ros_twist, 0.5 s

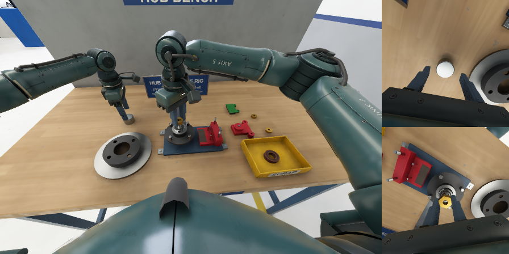R 430 5 120, 1 0 -100, -69 73 -1, 26. L 566 238 59, 0 1 -100, -98 -19 0, 68. Base. Head -5 46. Camera 109 -7 411, 69 -6 -72, -9 -100 0

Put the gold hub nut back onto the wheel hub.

right_twist: {linear: {x: 0.001, y: 0.001, z: -0.020}, angular: {x: 0.00, y: 0.00, z: 0.59}}
right_gripper: {position: 0.015}
left_twist: {linear: {x: 0.000, y: 0.000, z: 0.000}, angular: {x: 0.00, y: 0.00, z: 0.00}}
left_gripper: {position: 0.068}
cmd_vel: {linear: {x: 0.000, y: 0.000}, angular: {z: 0.000}}
head: {pan: 0.00, tilt: 0.00}
